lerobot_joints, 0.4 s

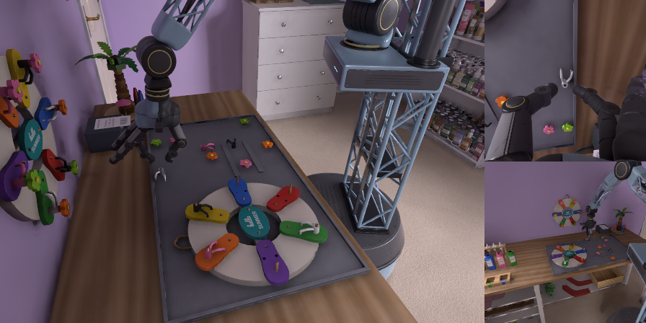R joints -40 50 -8 91 8 34 14, 691 424 81, 10 3 -99, 96 25 10, 27, tips 0 -26 176, 30 119 162, 0 24 179, -30 124 157. Torso joints 517. Camera 417 1153 579, 5 -82 -57, -100 -6 1
{"j1.pos": -39.9, "j2.pos": 50.0, "j3.pos": -7.9, "j4.pos": 91.2, "j5.pos": 8.0, "j6.pos": 33.6, "j7.pos": 14.2, "grip.pos": 18, "thumb_x.pos": 0.0, "thumb_y.pos": -26.1, "thumb_z.pos": 176.0, "index_x.pos": 30.3, "index_y.pos": 119.2, "index_z.pos": 161.8, "middle_x.pos": 0.0, "middle_y.pos": 24.4, "middle_z.pos": 178.5, "ring_x.pos": -30.3, "ring_y.pos": 124.4, "ring_z.pos": 157.2, "t1.pos": 517.2}

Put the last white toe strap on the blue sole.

{"j1.pos": -40.1, "j2.pos": 51.2, "j3.pos": -9.4, "j4.pos": 91.2, "j5.pos": 9.0, "j6.pos": 32.3, "j7.pos": 17.3, "grip.pos": 18, "thumb_x.pos": 0.0, "thumb_y.pos": -25.5, "thumb_z.pos": 176.0, "index_x.pos": 30.3, "index_y.pos": 124.5, "index_z.pos": 156.4, "middle_x.pos": 0.0, "middle_y.pos": 24.9, "middle_z.pos": 178.5, "ring_x.pos": -30.3, "ring_y.pos": 124.5, "ring_z.pos": 157.2, "t1.pos": 517.2}
